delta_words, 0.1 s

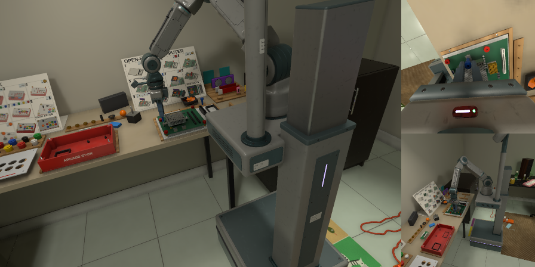R -223 451 937, 0 100 0, -10 0 99, 16. Base. Camera 544, -6 52 85, 99 11 0

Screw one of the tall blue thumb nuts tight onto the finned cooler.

R down 5 close 16
